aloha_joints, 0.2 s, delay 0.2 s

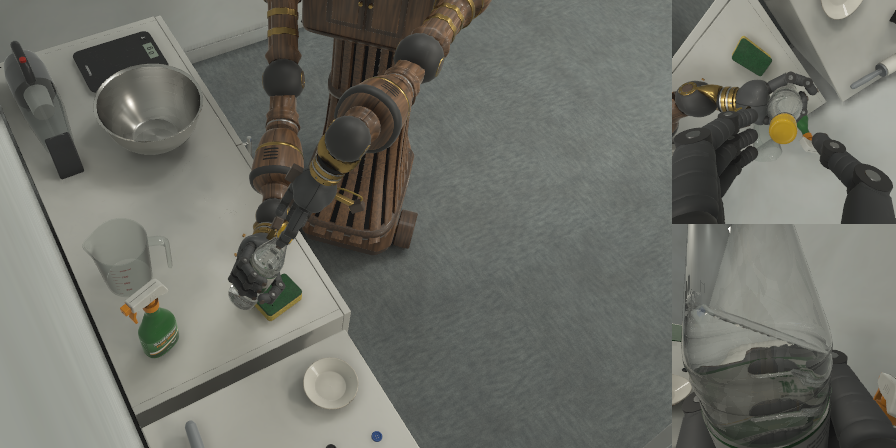R joints 48 -16 34 6 24 49, 897 -35 208, 96 10 27, -1 -92 39, 0, tips 0 -30 142, 23 -16 122, 0 -16 122, -23 -16 122. L joints 88 -12 22 17 -90 -165, 809 13 321, 26 -36 -90, 96 6 26, 57, tips 0 39 145, 23 -36 147, 0 -36 147, -23 -36 147. Torso joints 715. Camera 1575 247 1473, -57 -11 -82, -26 96 6
[1.528, -0.205, 0.391, 0.296, -1.568, -2.873, 0.45, 0.000, 0.039, 0.145, 0.023, -0.036, 0.147, 0.000, -0.036, 0.147, -0.023, -0.036, 0.147, 0.840, -0.272, 0.586, 0.108, 0.415, 0.856, 0.00, 0.000, -0.030, 0.142, 0.023, -0.016, 0.122, 0.000, -0.016, 0.122, -0.023, -0.016, 0.122, 0.715]

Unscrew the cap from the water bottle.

[1.652, -0.208, 0.118, 0.321, -1.425, -2.910, 0.33, 0.000, 0.031, 0.146, 0.023, -0.028, 0.147, 0.000, -0.028, 0.147, -0.023, -0.028, 0.147, 0.837, -0.273, 0.596, 0.113, 0.402, 0.850, 0.00, 0.000, -0.024, 0.141, 0.023, -0.023, 0.113, 0.000, -0.024, 0.113, -0.023, -0.024, 0.113, 0.715]
